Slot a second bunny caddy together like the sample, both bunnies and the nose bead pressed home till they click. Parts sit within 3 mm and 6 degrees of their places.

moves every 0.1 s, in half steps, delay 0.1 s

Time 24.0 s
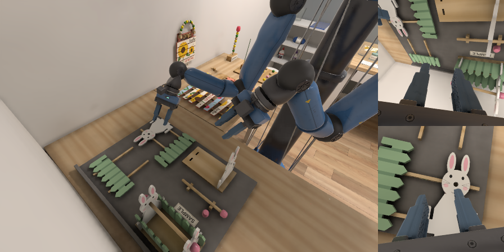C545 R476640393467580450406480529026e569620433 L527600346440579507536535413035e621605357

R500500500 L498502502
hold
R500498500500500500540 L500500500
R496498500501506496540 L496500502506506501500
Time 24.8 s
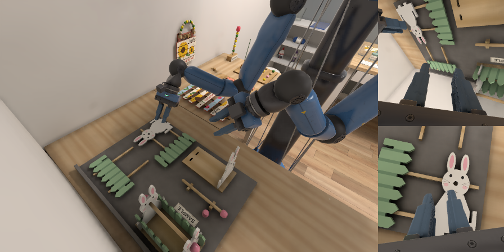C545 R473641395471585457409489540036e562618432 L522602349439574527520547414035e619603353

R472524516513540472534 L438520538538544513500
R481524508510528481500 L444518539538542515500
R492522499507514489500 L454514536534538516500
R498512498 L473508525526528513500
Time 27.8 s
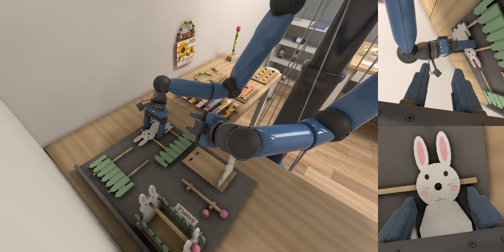C545 R464659393478593471421500562077e554615428 L506607360452545575476576439035e608591345

hold
hold
R500498500500500500460
R500498500500500500490
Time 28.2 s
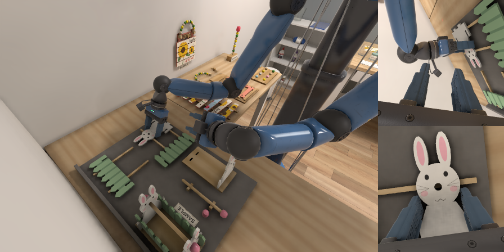C545 R464659393478593471421500561056e554615428 L506607360452545575476576439035e608591345

R500498500500500500490
R500498502500500500490
R500494502
R502488500500498502500
R504472498495488507500
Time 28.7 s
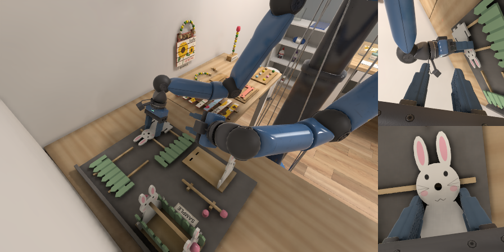C545 R464657393478593471421500561056e554615428 L506607360452545575476576439035e608591345

R509456495490476513500
R523440489485460522500
R538432483479448529500
R548430482476440533500
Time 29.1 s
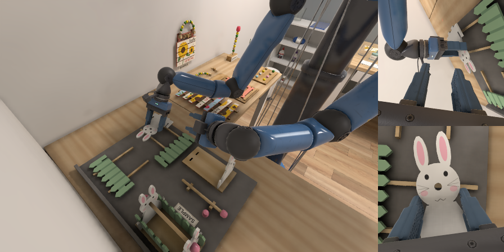C545 R469645391474585455407491537056e560617431 L506607360452545575476576440035e608591345

R556432479474438533500
R559434475474436533500
R559438473474436535500 L500500498
R557440475476438533500
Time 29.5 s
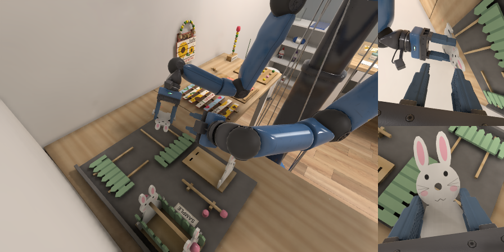C545 R482631386482568429405468495056e567619434 L506607360452545575476576439035e608591345

R553444475477444529500
R538458481483458522500
R521474489490474513500 L500500502
R509488495495486505500 L495504511
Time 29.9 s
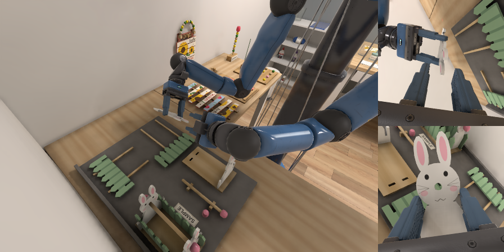C545 R490622382496556417418451471056e567619435 L506607360452545575476576439035e608591345

L488512520500500498500
R500500500500500500500 L478520533
L471524544
L470528548
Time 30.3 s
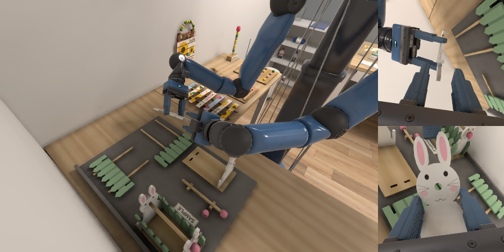C545 R490621382497555417419450470056e566619435 L502611367453546576477576440035e605589348

L472528548
L473526544
L477524539
L483518528
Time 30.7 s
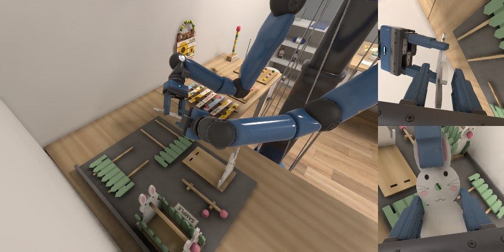C545 R490621382497555417419450470056e566619435 L496617377453546576477576440035e601586352

L490508517
L495504507
hold
hold
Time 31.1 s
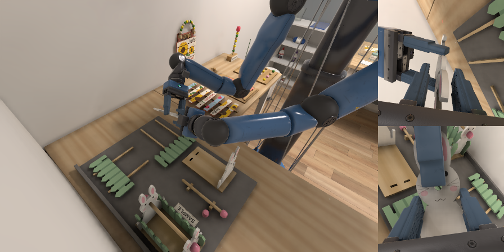C545 R490621382497555417419450470056e566619435 L494619379453546575477576439035e599584353

R500498500
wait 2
L500498502498500502464
L502496502
hold
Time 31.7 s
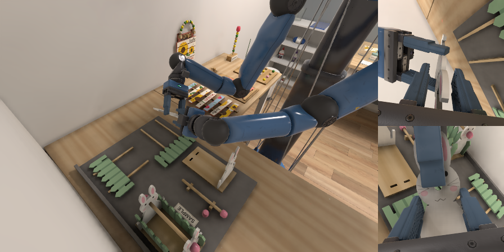C545 R490621382497555417419450470056e566619435 L494618379452546575476575439035e600585353

hold
hold
hold
hold
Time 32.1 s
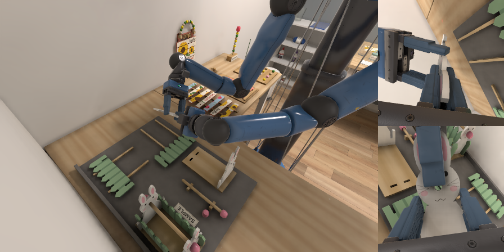C545 R490621382497556417419450470056e566619435 L494618379452546575476575439009e600585353

hold
hold
R500500500500500500537
hold
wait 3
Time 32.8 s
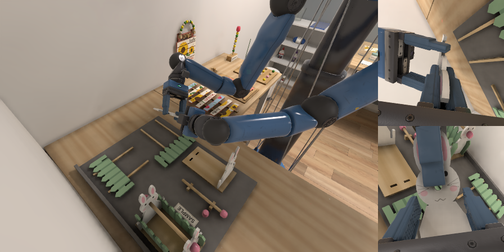C545 R490621382497556417419450470080e566619435 L494618379452546575476575439009e600585353

hold
hold
hold
R502496504 L500500498498500498500
R501492510 L501502496497496494500
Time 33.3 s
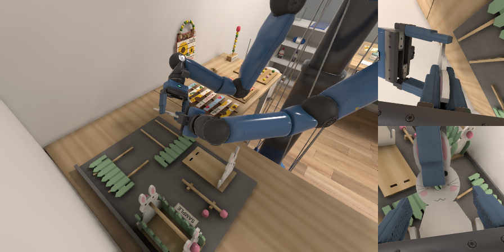C545 R490621382497556417419450470093e566619435 L494618379453547575477575438009e600585353

R497488523505500505500 L505504491495490489500
R488482538512500517500 L510508485490484481500
R472478550524500529500 L516508480485478474500
R453480558535500542500 L523508477482472466500
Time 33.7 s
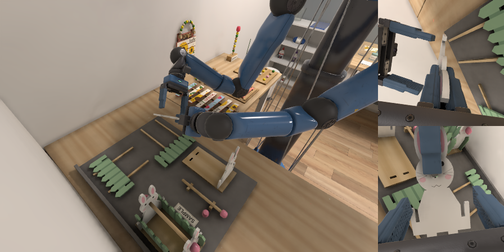C545 R487618390490562423425444465093e564619436 L496620376452559565495572431009e603589355

R443478561542498547500 L525506477479470462500
R439474562544498547500 L527506476479470462500
R439472564548500547500 L528504478479470460500
R443468563552500544500 L528504478479472460500
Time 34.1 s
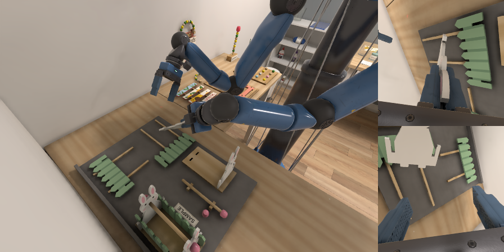C545 R474612404465577446448436443093e558617436 L502622371460580544531557424009e603590358

R445464561555498538500 L528502480479474460500
R445462561556498533500 L528506480479474460500
R447458561558500531500 L528506480477476460500
R447456563560500527500 L528510480477476460500
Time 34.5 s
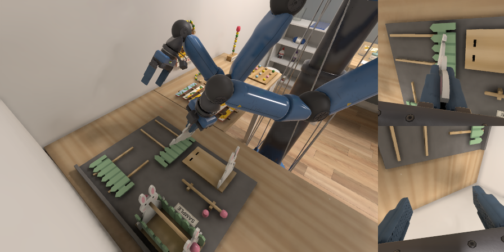C545 R462604417444580480464454419093e550614433 L509623366480595523559530425009e598584362

R447456563561500521500 L526512481479478462500
R449456559559502517500 L520514485482480468500
R457464548548502512500 L515514490485486476500
R472476532533502508500 L509514493490490485500
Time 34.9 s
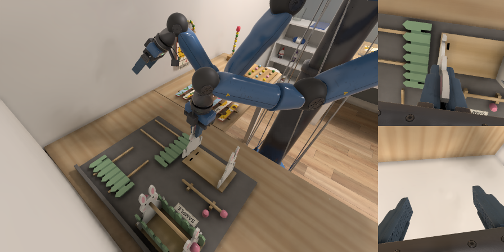C545 R452595430434574512467487406093e543611430 L513626363501600507574504433009e592575364

R484488518519502504500 L506510497495494493500
R495494507
hold
hold
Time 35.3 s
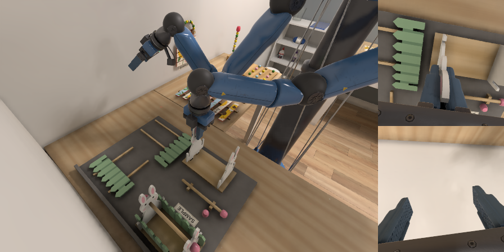C545 R450593432433572519467494406093e542610429 L514627362505600505576500435009e590573365

hold
L498504498
L498510498
L500508498
L500506500
